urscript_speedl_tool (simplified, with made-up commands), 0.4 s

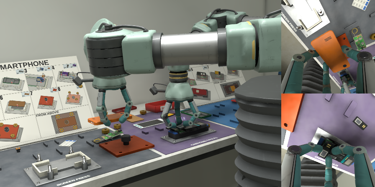R 111 338 1067, 0 100 0, 84 0 54, 24, tips 0 -24 133, 15 10 131, -15 11 131. L -98 268 953, 0 100 0, -53 0 85, 55, tips 0 47 148, 23 -20 146, -21 -20 147. Base. Camera 379, -1 20 98, 100 5 0

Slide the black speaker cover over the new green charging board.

right: speedl(in_tool([0.001, 0.001, 0.013, 0.00, 0.00, 0.00]), a=5)
right: rq_move(239)
right: set_thumb([0.000, 0.000, 0.000])
right: set_index([0.000, 0.000, 0.000])
right: set_middle([0.000, 0.000, 0.000])
left: speedl(in_tool([0.000, 0.000, 0.000, 0.00, 0.00, 0.00]), a=5)
left: rq_move(182)
left: set_thumb([0.000, 0.000, 0.000])
left: set_index([0.000, 0.000, 0.000])
left: set_middle([0.000, 0.000, 0.000])
set_base([0.000, 0.000, 0.000])
